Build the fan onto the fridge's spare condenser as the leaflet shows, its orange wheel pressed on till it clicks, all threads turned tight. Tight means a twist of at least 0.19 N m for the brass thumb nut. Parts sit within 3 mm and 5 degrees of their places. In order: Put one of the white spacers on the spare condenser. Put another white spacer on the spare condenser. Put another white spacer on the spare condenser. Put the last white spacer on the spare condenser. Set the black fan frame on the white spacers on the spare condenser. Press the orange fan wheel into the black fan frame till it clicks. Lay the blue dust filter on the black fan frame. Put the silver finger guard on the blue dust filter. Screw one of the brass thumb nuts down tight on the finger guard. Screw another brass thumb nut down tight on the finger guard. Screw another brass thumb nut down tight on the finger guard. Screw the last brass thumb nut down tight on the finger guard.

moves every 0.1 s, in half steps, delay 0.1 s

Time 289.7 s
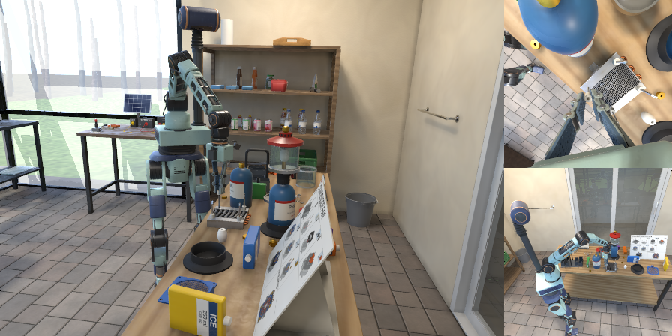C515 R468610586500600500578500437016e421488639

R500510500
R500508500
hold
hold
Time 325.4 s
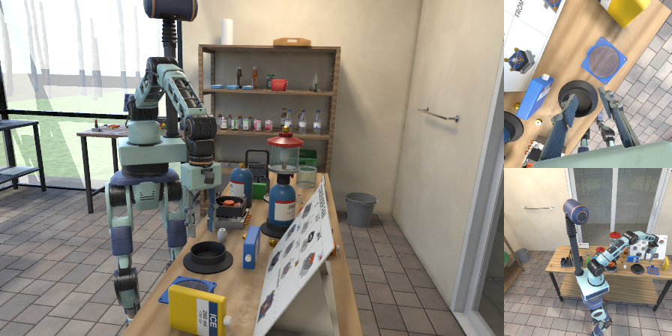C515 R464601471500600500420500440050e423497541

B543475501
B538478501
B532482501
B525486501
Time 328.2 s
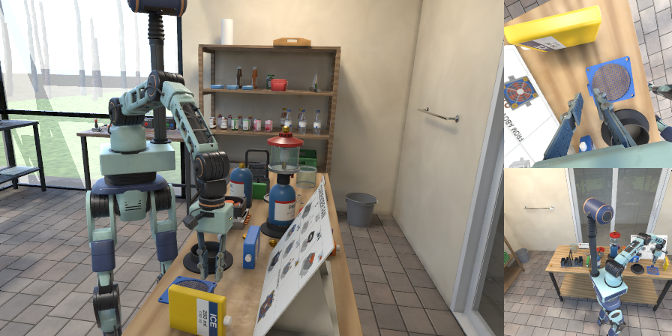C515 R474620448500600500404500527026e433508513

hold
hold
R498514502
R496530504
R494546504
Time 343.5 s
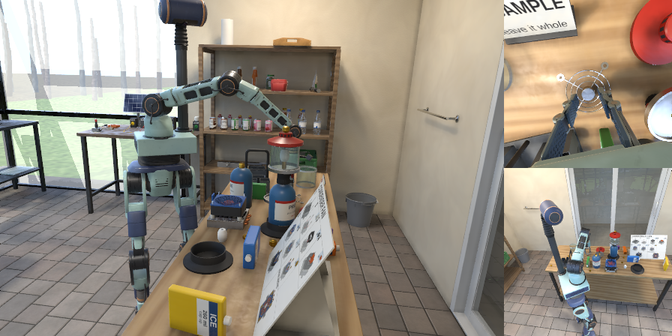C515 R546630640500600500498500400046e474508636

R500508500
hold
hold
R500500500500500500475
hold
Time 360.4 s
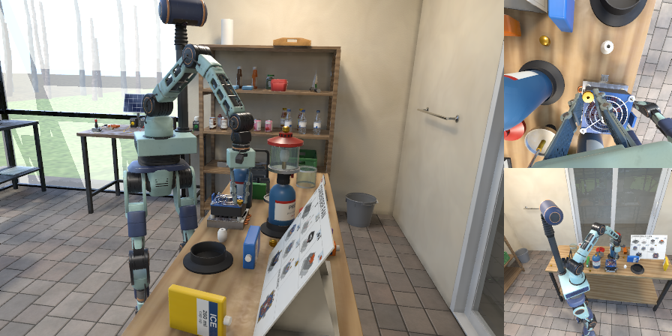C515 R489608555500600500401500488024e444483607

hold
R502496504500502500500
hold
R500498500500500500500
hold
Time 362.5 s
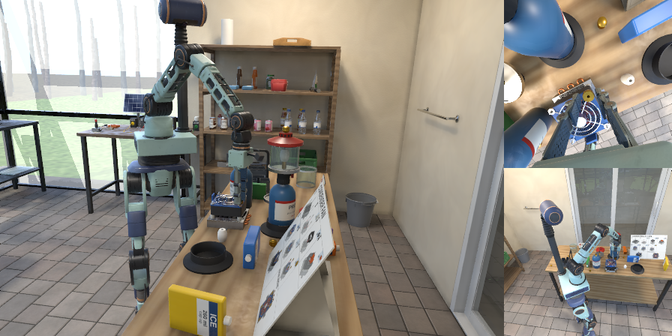C515 R490608556500600500473500404035e437483600

R500500500502394500500
R500500500502392500500
R500500498500392500500
R500500500500394500500
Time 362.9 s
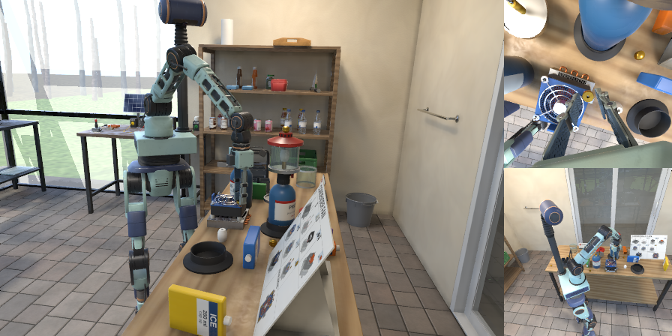C515 R490608556500600500552500414035e431485594

R500500500500394500500
R500500500500390500500
R500502500500394500500
R500500500500394502500
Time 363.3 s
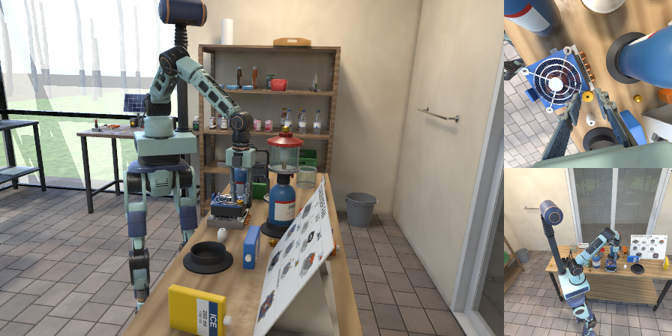C515 R490608556500600500598500479035e425487589

R500500500500392502500
R500500500500392500500
R500500500500408500478
R500502502500484500500
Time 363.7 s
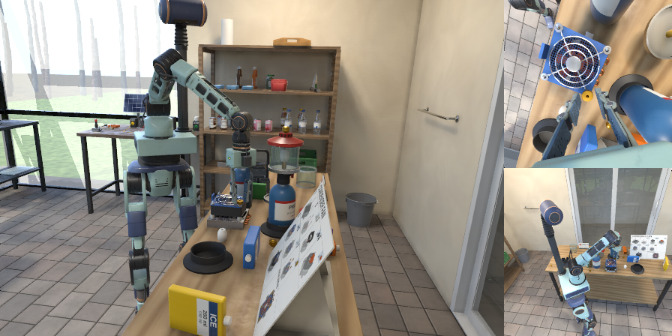C515 R490608556500600500583500555036e421491585

R500502500500564500500
R500500500500602498500
R502498502500608498500
R502498502500608500500
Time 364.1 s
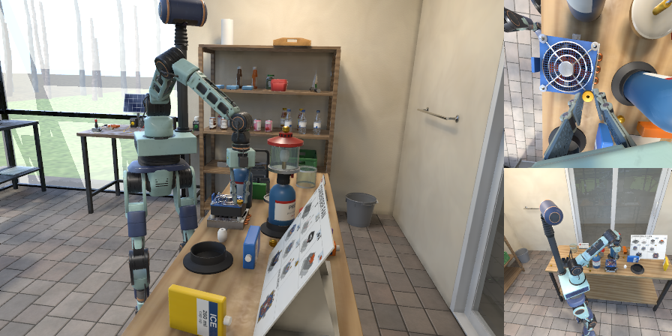C515 R489608556500600500599500513025e422490586

R502498502500608500500
R502498502500606500500
R502498502500608500500
R502498502500606500500
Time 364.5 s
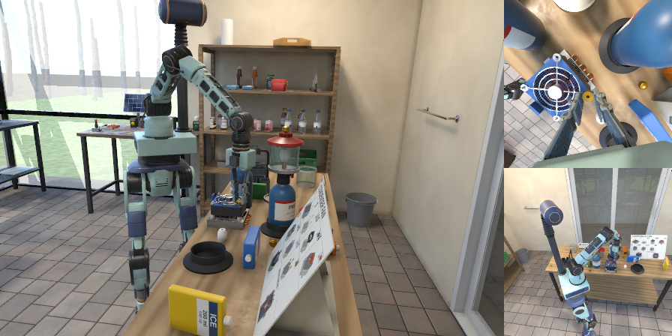C515 R489608556500600500578500437025e428486591

R502498502500608500500
R502498502498608500500
R502498502498608500500
R502498500498608498500
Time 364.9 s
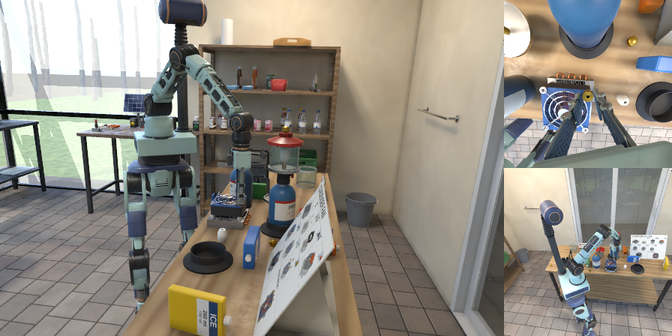C515 R489608556500600500508500400025e433484596

R502498500498608498500
R502498500498608500500
R502498500498608500500
R502498500498608500500
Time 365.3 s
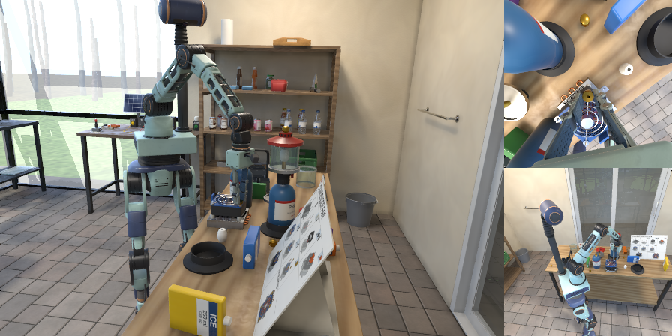C515 R489608556500600500432500427025e439483601

R502498500498608500500
R502498500498608500500
R502498500498600500500
R502498500500562500500
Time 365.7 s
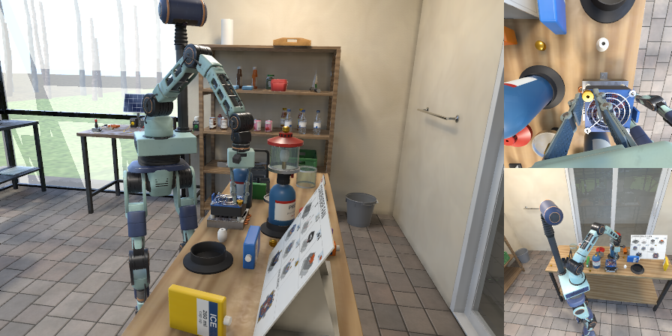C515 R489608556500600500400500499025e444483607

R502498500500522500500
hold
hold
R502498500500454500510
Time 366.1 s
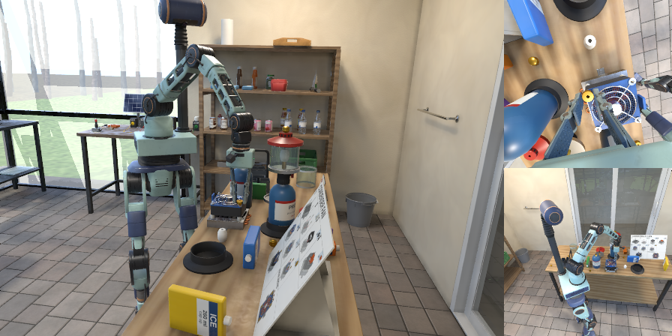C515 R489608556500600500402500518025e446483609

R502498500500408500500
R500498498500392500500
R498500500500392502500
R498500500500392502500
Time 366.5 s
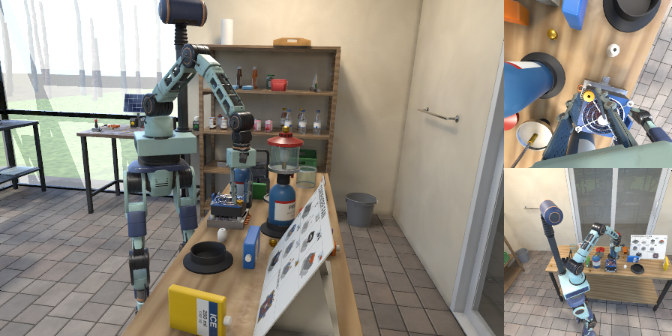C515 R490608556500600500411500455035e443483605

R498502500500392500500
R498502500502390500500
R500500500502392500500
R502500500500394500500
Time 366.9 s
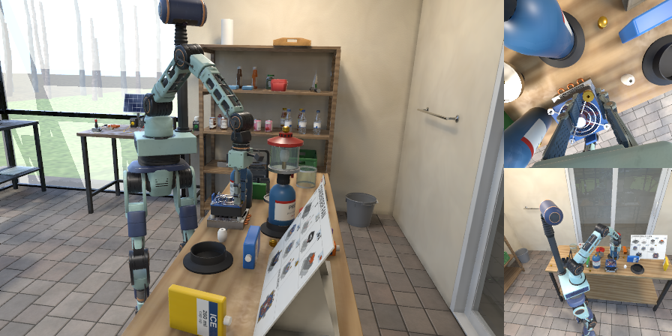C515 R490608556500600500473500404035e437483600

R500500500500394500500
R498500500500394500500
R500500500500392500500
R500502500500392502500
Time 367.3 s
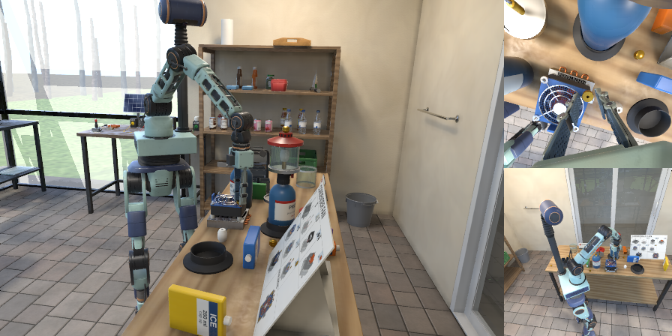C515 R490608556500600500551500414035e431484595

R500500500500394502500
R500500500500394500500
R500500500502390500500
R500500500502394500500
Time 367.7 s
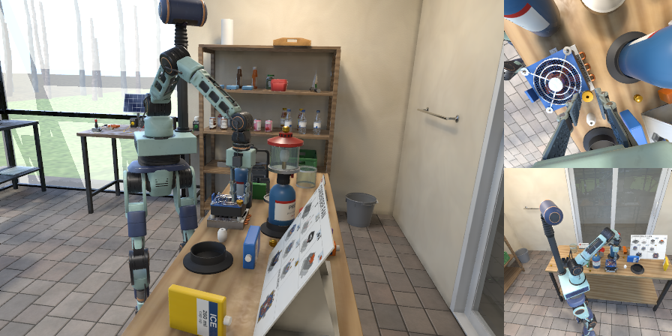C515 R490608556500600500598500478035e426487589

R500500500500392500500
R500502500500392500500
R500500500500408500478
R500500500500482500500
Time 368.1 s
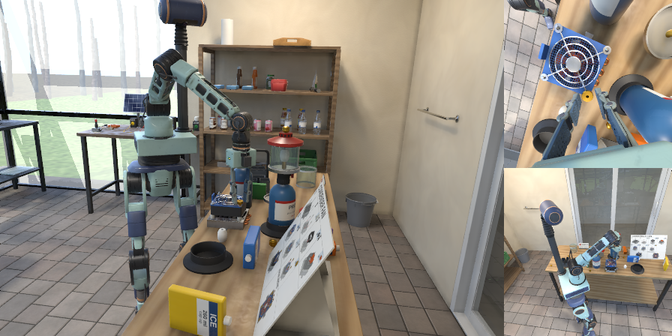C515 R490608556500600500584500555035e421491585

R500500500500562500500
R502500500500602500500
R502500502500608500500
R502500502500608500500
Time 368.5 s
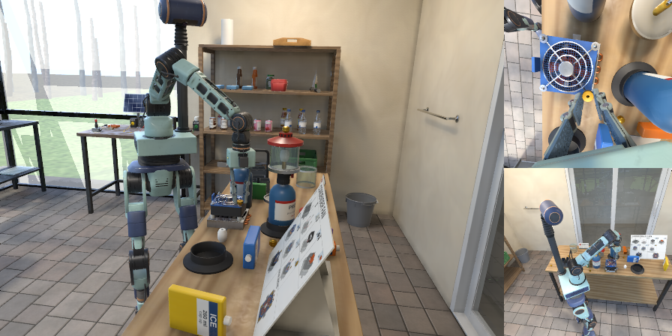C515 R489608556500600500599500513025e422490586

R502500502498606500500
R502500502498606500500
R502500502500610498500
R502500502500608498500
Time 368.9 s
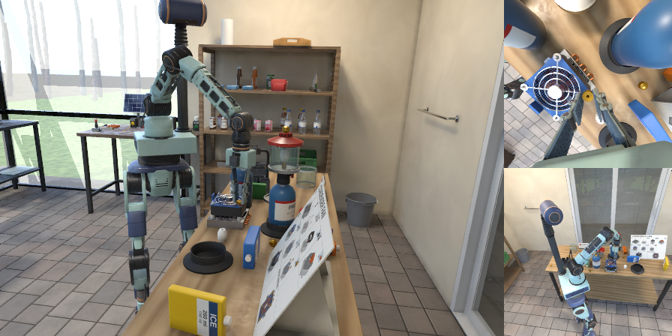C515 R489608556500600500578500438024e428486591

R502500502498610500500
R502500502498608500500
R502500502498608500500
R502500500498608500500
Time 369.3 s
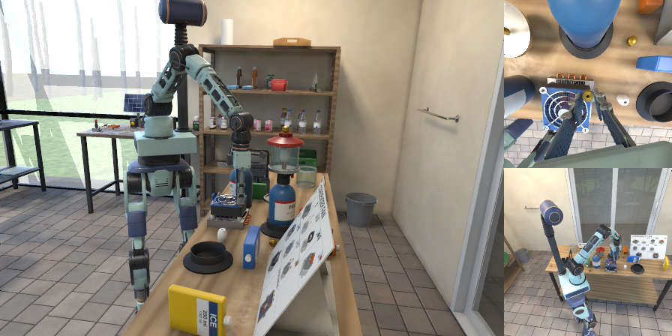C515 R489608556500600500507500400024e433484596

R502500500498606500500
R502500500498610500500
R502500500498608500500
R502500500498606500500
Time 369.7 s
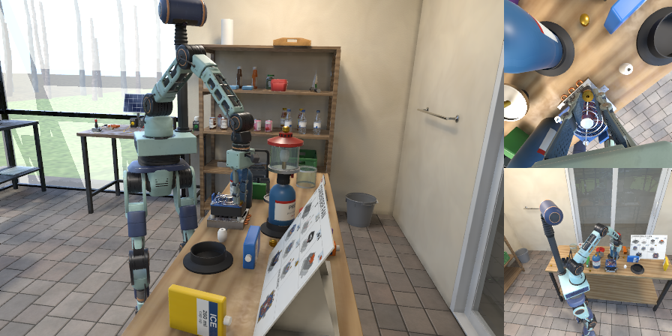C515 R489608556500600501432500427024e439483601

R502498500498606500500
R502498500498608500500
R502498500498602500500
R502498500498562500500
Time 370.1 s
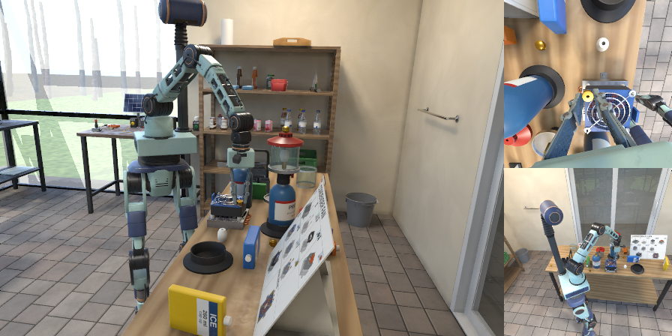C515 R489608556500600501400500499024e444483607

R502498500498522500500
hold
hold
R502498500500452500511
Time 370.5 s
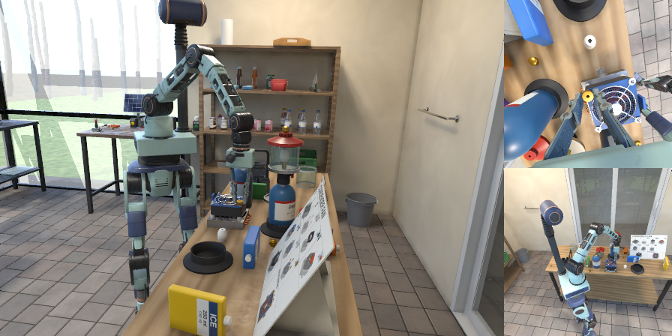C515 R489608556500600500402500518024e446483609

R502498500500408500500
R502498500500390500500
R498502500500388502500
R498502500500390502500
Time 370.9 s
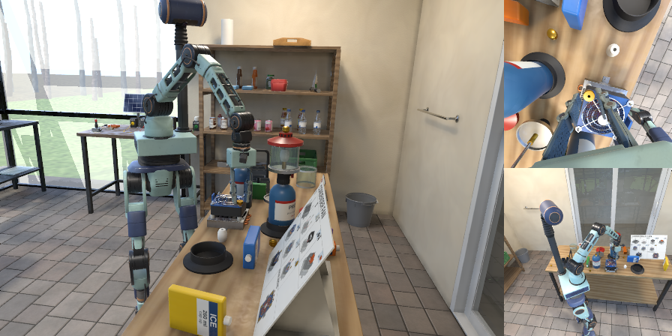C515 R490608556500600500411500455035e443483606

R498500500500392500500
R498500500502394500500
R500500500502394500500
R502502498500394500500
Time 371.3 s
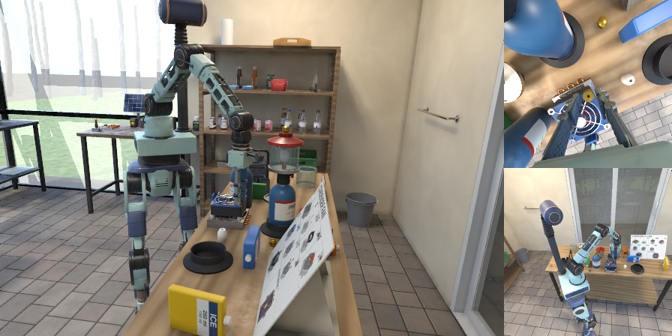C515 R490608556500600500473500404035e437483600

R500500500500394500500
R498500500500392500500
R500500500500394500500
R500500500500392502500
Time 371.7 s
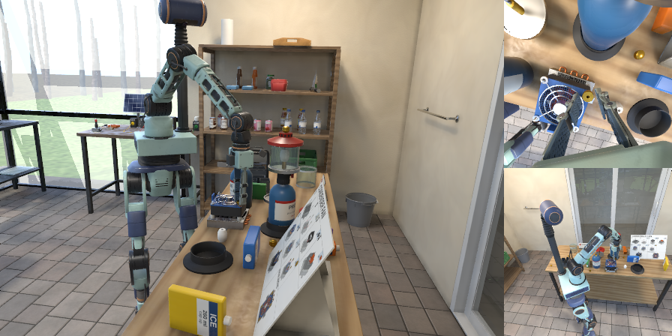C515 R490608556500600500550500414035e431484594

R500500500500390502500
R500500500500392500500
R500502500502394500500
R500502500502394500500
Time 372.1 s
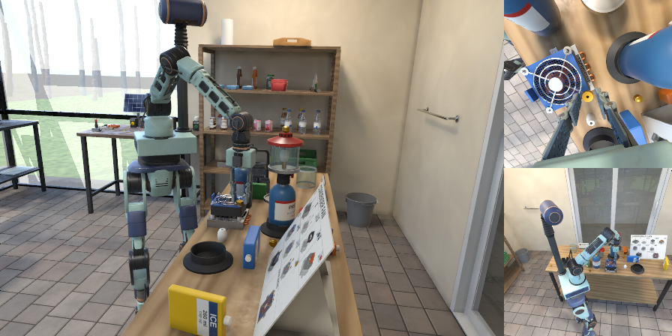C515 R490608556500600500598500478035e426487589

R500500500500392500500
R500500500500392500500
R500500500500408500478
R500502500500482500500
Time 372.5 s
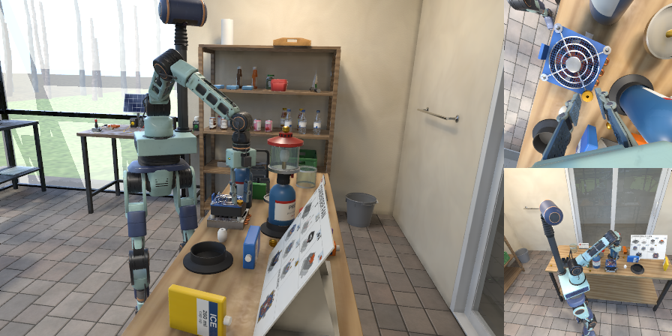C515 R490608556500600500583500555035e421491585

R500500500500564500500
R502498502500602500500
R502498502500610500500
R502498502500610500500
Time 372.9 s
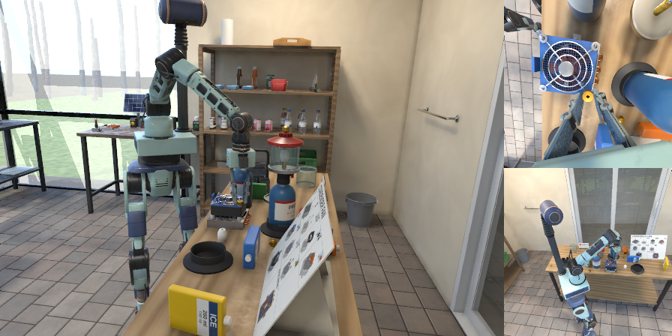C515 R489608556500600500599500514025e422490586

R502498502498610500500
R502498502498608500500
R502498502500608498500
R502498502500606498500
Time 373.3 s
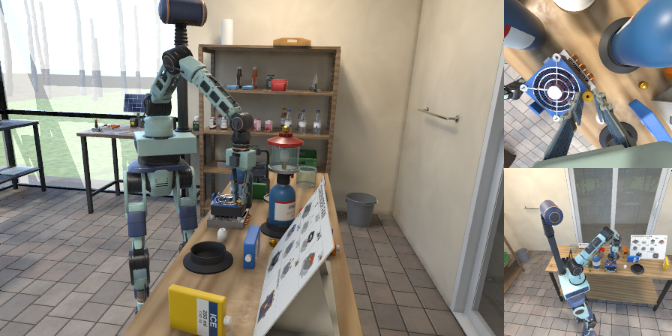C515 R489608556500600500578500437024e428486591

R502498502498608500500
R502498502498608500500
R502498502498608498500
R502498500498608498500
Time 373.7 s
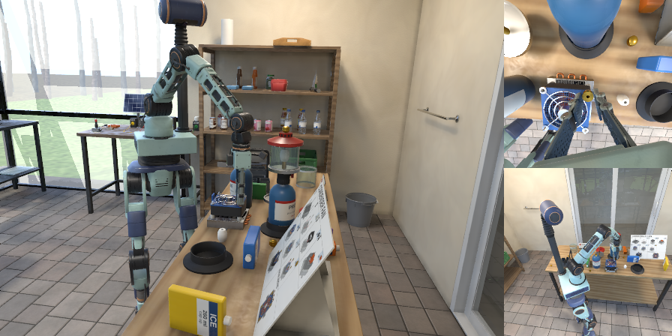C515 R489609556500600500507500400024e433484596

R502498500498608500500
R502498500498608500500
R502498500498606500500
R502498500498606500500
